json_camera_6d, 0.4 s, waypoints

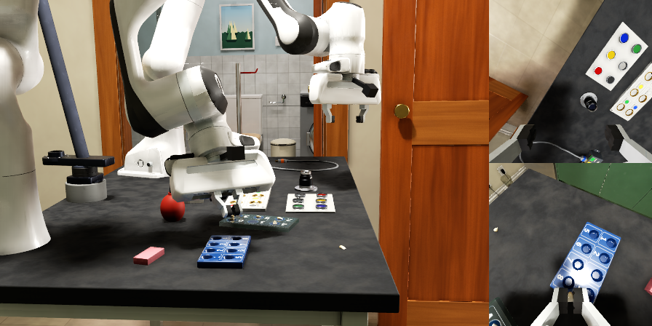R -24 85 1050, 28 86 -44, -92 10 -39, 6. L 256 -114 1438, -1 100 8, -89 3 -46, 80. Camera 334, -2 -98 -18
{"right": {"position": [-0.024, 0.085, 1.050], "rotation": [0.293, -0.506, -0.811, -0.916, 0.096, -0.391], "gripper": 0.006}, "left": {"position": [0.256, -0.114, 1.438], "rotation": [0.459, 0.074, -0.885, -0.888, 0.031, -0.458], "gripper": 0.080}}

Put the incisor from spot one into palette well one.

{"right": {"position": [-0.052, 0.101, 0.975], "rotation": [0.433, -0.521, -0.736, -0.817, 0.118, -0.565], "gripper": 0.004}, "left": {"position": [0.256, -0.114, 1.438], "rotation": [0.459, 0.075, -0.885, -0.888, 0.032, -0.458], "gripper": 0.080}}
